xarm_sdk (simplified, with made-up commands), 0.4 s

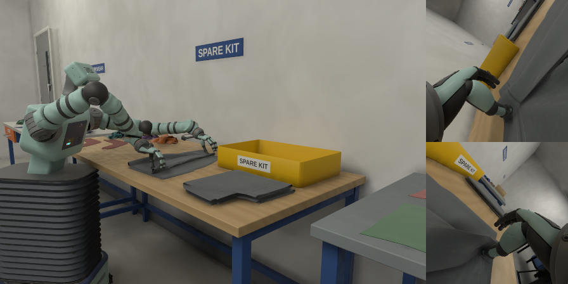R 607 -189 32, 32 -27 -91, 69 -59 42, 53, tips 12 7 105, 18 72 106, 3 73 105. L 799 194 33, 40 -19 -90, -64 65 -42, 53, tips 13 -7 104, 18 -72 105, 3 -73 106. Base. Camera 928 -1445 349, -7 98 -16, 100 7 0
right.set_servo_cartesian([606.5, -188.8, 31.7, 155.0, -0.2, 49.7])
right.set_gripper_position(557)
right.move_thumb(12.4, 7.2, 105.1)
right.move_index(17.7, 72.5, 105.5)
right.move_middle(3.4, 72.7, 105.4)
left.set_servo_cartesian([798.5, 193.8, 32.8, -155.2, 7.9, -132.0])
left.set_gripper_position(558)
left.move_thumb(13.2, -7.0, 104.3)
left.move_index(17.8, -72.3, 105.2)
left.move_middle(3.4, -72.8, 105.5)
base.move(0.0, 0.0, 0.0)

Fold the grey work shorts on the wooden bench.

right.set_servo_cartesian([607.0, -188.3, 65.2, 155.1, -0.1, 49.7])
right.set_gripper_position(562)
right.move_thumb(13.2, 6.4, 105.0)
right.move_index(17.7, 73.2, 105.7)
right.move_middle(3.4, 73.4, 105.1)
left.set_servo_cartesian([798.4, 193.1, 64.2, -155.0, 7.8, -132.0])
left.set_gripper_position(572)
left.move_thumb(13.3, -6.1, 105.3)
left.move_index(17.9, -72.8, 105.4)
left.move_middle(3.5, -73.2, 105.3)
base.move(0.1, -0.1, 0.0)
